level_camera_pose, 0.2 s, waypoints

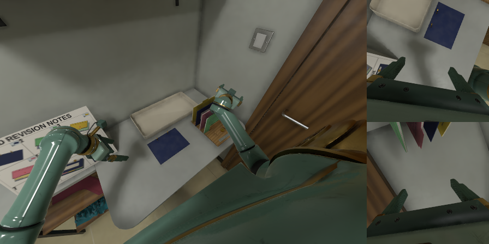R 266 410 558, 51 24 83, -79 -26 56, 110. L -292 495 255, 27 90 34, 75 2 -66, 110. Base. Head -31 50. Camera 681, 0 77 64, 100 0 0
R566603390551524583421474556110 L427624314527590534575502434110 B500500500 E500500

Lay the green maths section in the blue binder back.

R569610386559547566437476574110
